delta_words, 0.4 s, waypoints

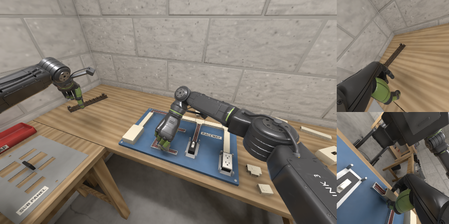R -17 439 355, -30 95 6, -34 -5 -94, 11, tips 15 29 124, 15 65 125, 7 45 63, -10 42 56, -22 42 51. L -420 340 526, 0 100 0, 52 0 -86, 22, tips 15 -21 124, 15 -73 125, 6 -43 74, -10 -40 66, -21 -39 59. Base. Camera 492, 0 60 80, 100 0 0

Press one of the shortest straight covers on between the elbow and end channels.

R left 1 down 7 near 2 tipnear 1 close 11t501512497i502490497m500500500r500500500l501500500 L right 0 tipaway 0 close 1t500500499i500500500m500500500r500500500l500500500 B500500500
